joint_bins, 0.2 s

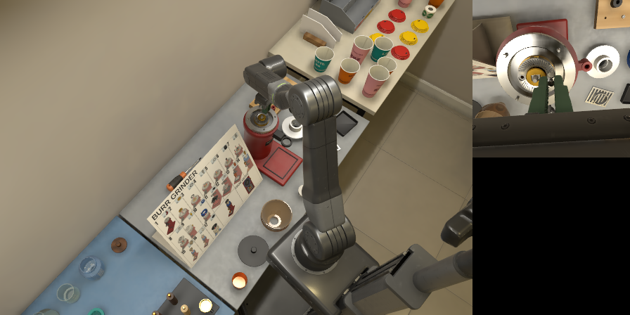R joints 19 40 79 0 61 -28, 540 -237 290, 0 0 -100, 16 -99 0, 8. Torso joints 532. Base. Camera 37 448 1450, 32 -35 -88, -69 -73 3

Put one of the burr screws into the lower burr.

128 129 129 128 126 128 13 128 128 128 128
